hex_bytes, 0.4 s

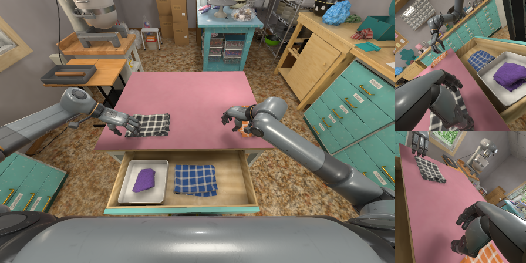R 155 491 387, -4 100 7, -61 -8 79, 35, tips 17 21 123, 26 73 124, 6 73 124, -15 73 121. L -333 514 360, 6 100 -1, -100 6 -1, 71, tips 17 -5 124, 28 -92 126, 6 -93 125, -17 -92 121. Base. Head 0 54. Camera 696, 0 81 58, 100 0 0

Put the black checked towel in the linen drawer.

4BC89E8378387BFA1FA218008008008008008008008008008008008006C589F7F77D080781C5788057BA8027FC82E7FF8008578008068527FF800800800800800
